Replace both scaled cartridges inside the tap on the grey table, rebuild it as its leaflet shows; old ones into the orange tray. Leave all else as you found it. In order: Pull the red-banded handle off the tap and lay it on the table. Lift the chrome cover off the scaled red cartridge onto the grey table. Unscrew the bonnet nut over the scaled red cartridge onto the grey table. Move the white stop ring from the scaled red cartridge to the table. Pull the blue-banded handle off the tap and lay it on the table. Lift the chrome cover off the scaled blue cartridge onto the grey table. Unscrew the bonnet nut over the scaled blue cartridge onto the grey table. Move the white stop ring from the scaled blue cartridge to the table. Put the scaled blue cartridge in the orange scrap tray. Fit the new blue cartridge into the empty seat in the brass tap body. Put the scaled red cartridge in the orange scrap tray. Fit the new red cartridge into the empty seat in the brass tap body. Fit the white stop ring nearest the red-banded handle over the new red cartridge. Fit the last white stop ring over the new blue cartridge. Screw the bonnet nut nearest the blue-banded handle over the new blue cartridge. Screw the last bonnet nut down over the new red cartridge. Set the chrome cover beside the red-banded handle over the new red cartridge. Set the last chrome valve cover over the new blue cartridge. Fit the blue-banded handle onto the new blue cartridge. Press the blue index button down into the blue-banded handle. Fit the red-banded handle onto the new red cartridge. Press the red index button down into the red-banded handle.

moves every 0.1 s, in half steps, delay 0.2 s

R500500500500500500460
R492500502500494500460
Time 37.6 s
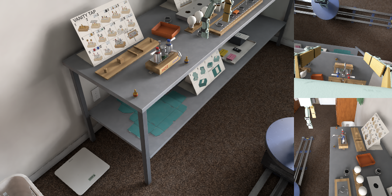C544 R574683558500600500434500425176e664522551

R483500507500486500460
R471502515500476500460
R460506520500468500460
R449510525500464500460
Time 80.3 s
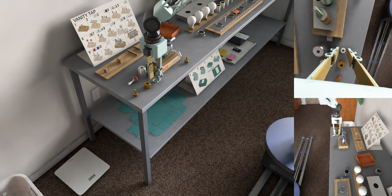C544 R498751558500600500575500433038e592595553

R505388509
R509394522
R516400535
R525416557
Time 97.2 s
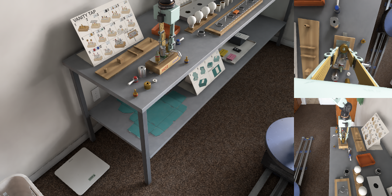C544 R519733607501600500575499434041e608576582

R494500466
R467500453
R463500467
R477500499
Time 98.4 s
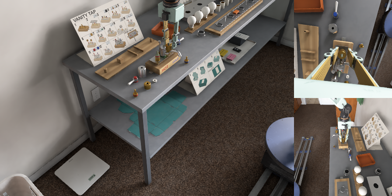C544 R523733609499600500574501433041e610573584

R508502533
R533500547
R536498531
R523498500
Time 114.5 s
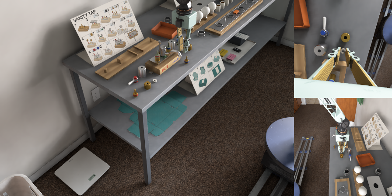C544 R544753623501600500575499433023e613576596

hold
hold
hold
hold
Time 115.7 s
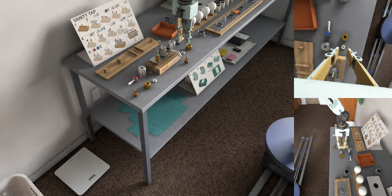C544 R544734623499600500575501433038e619566593

R441434463
R426458453
R418486447
R423510450
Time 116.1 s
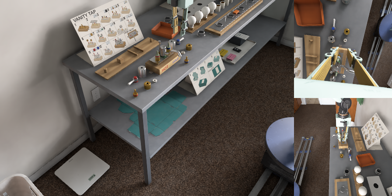C544 R535717617500600500575500433038e623559587

R446542466
R472566483
R491576497
R498572501
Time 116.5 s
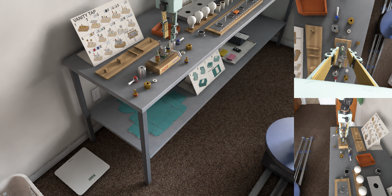C544 R521720608502600500575499433038e614567581

R500554500
R502534499
R502514499
hold
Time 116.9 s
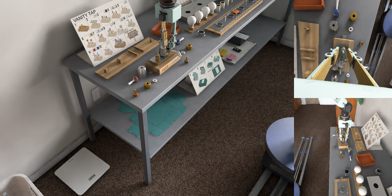C544 R520733608501600500575499433038e609575583

hold
R498500501501500502480
hold
R500500500500500500500
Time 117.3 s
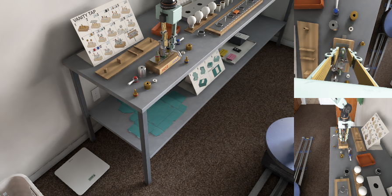C544 R521734608500600500575500433038e608575583

hold
hold
hold
R500500500500500500493
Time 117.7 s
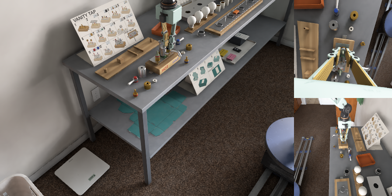C544 R521734608500600500575500433023e609575583

R500500500500500500504
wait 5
R500486500
R501468502
R501446512
R500438529
R503450560
R503472587
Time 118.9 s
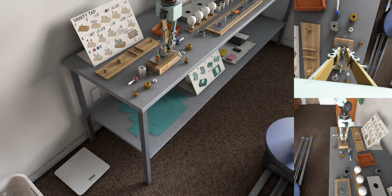C544 R521728609499600500575501433023e611572582

R504494605
R503500608
R503500608
R504502607
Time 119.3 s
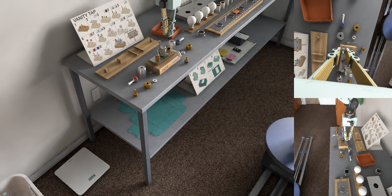C544 R521721625500600499575499434023e614572591

R504502607
R504500605
R504500605
R504502607
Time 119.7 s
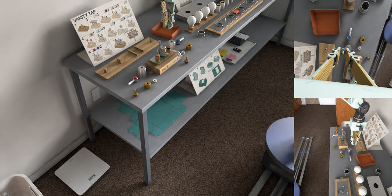C544 R522721647500600499575499434023e614579604

R504502607
R502504606
R503516601
R503532595
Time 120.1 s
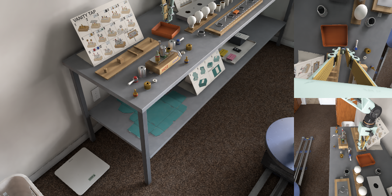C544 R523721670501600499575499434023e615587617

R503558574
R501572546
R500568521
R498544507
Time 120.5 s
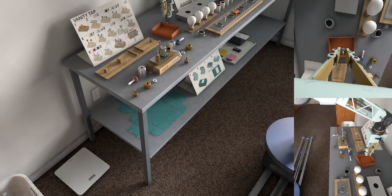C544 R523727689501600498575498433023e614601629

R499520498
R499506498
hold
hold
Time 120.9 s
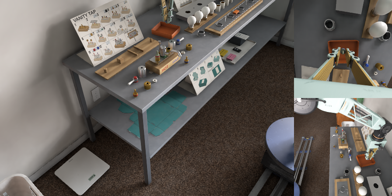C544 R523738692500600500575500433023e613607631

R499522498
R500542500
R500560500
R500558500
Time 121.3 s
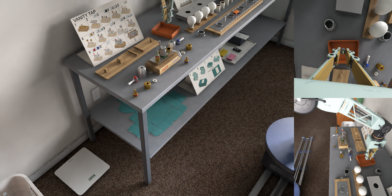C544 R523739692500600500575500433023e613607631

R500546500
R500528500500500500514
R500508500
hold
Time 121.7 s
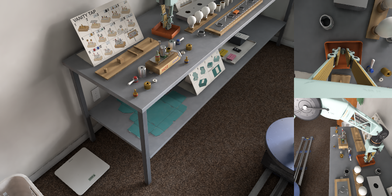C544 R523751692500600500575500433023e611614632

hold
hold
hold
R500480500
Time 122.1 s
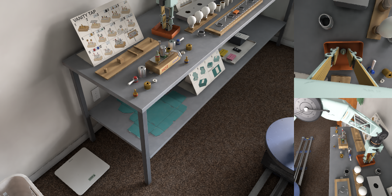C544 R523752692500600500575499433038e610615633

R501454498
R501422496
R502408491
R507412467500500500500
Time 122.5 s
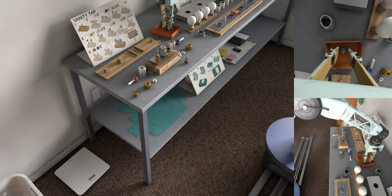C544 R523748692500600500575500433038e611612632

R515426437
R522456412
R525482401
R527500392
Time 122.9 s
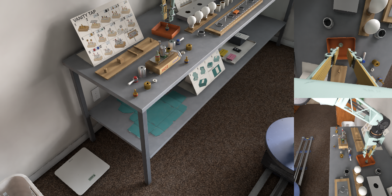C544 R525730685499600500575501433038e615596626

R527500392
R527498392
R525500393
R525500393
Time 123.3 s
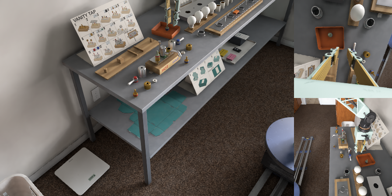C544 R530728664499600501575502433038e618580613

R525500393
R527500392
R527500392
R525500395
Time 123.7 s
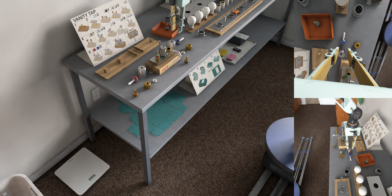C544 R536728641499600502575502433038e620569601

R525500395
R525500393
R525504395
R521520408
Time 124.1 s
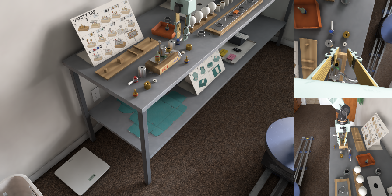C544 R541728619499600501575502433038e622561588

R518538428
R510546457
R504540484
R501522498
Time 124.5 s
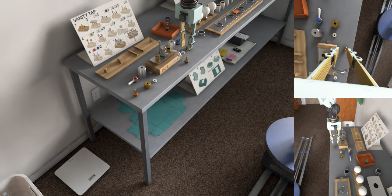C544 R546732599499600502575502433038e621558578

hold
hold
hold
R500520500
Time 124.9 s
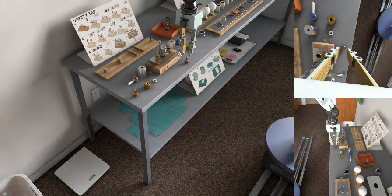C544 R547737597500600500575500433038e619561578

R499540498
R499562498
R499566498
R500552500
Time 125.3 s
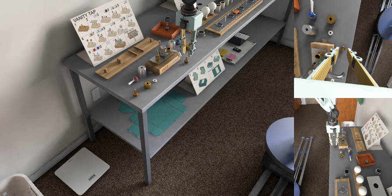C544 R547741597500600500575500433038e617563578

R500534500
R502514499
R500506500
hold
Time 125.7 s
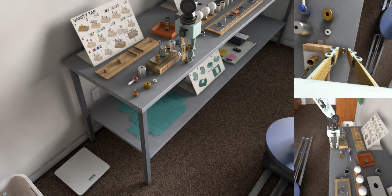C544 R547752597500600500575500433038e611570580

R500498500500500500480
hold
hold
hold
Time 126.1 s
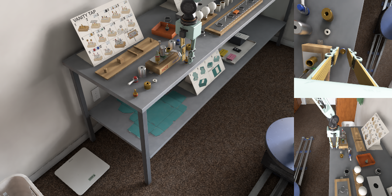C544 R547753597500600500575500433037e611571580

hold
hold
R500500500500500500493
R500500500500500500504
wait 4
R500482500
R500460500
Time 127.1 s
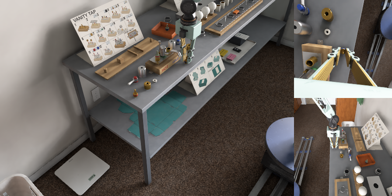C544 R547753597500600500575500433023e611571580

R500430500
R498414501
R493402504
R483402507
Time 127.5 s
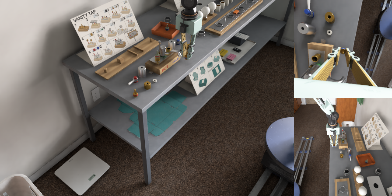C544 R547743597499600500575501433023e615566579

R465412515
R444424523
R424450533
R415474538
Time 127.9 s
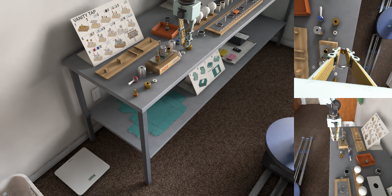C544 R542723599500600500575500433023e623556577

R413500538
R424520533
R452546522
R480564510
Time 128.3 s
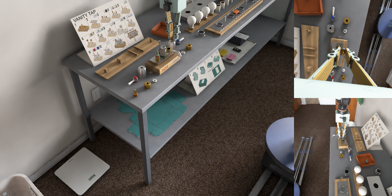C544 R525718606502600499575498433023e617563580

R495560504
R500544500
R502522499
R500508500
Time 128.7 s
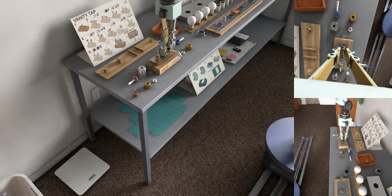C544 R521729608501600500575499433023e610573582

hold
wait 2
R500502500
R499506498
R499510498
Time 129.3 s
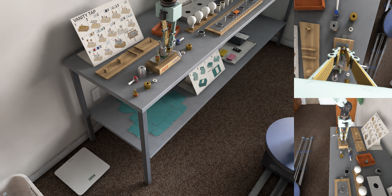C544 R521731608500600500575500433023e610573582

R500510500
R500510500
R500510500
R500510500
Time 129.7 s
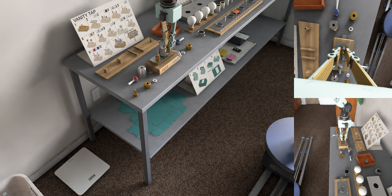C544 R521733608500600500575500433023e609574582

R500508500500500500515
hold
hold
hold
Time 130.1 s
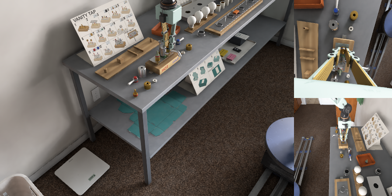C544 R521735608500600500575500433025e608576583

hold
hold
R500482500
R500460500
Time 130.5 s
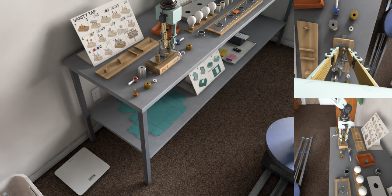C544 R521735608500600500575500433038e608576583

R500432500
R497416497
R485408486
R473414471
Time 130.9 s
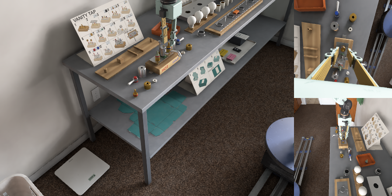C544 R520725608500600500575500433038e611571582

R454442451
R443474435
R440516430
R445548439
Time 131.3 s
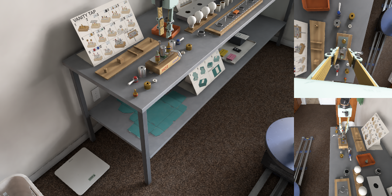C544 R514709600500600500575500433038e614566577

R461578459
R479594477
R493588492
R499572498
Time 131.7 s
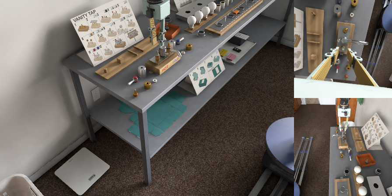C544 R504720590502600500575499433038e605576571

R500550500
R502532499
R500514500
hold
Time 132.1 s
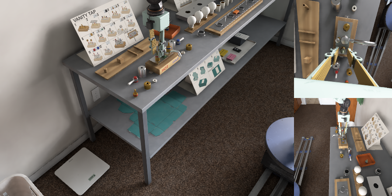C544 R504733589501600500575499433038e600584571

hold
R500500500501500502480
hold
R500500500500500500500
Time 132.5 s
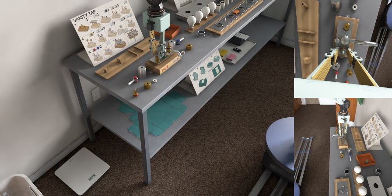C544 R504734589500600500575500433038e600584571

hold
hold
hold
hold
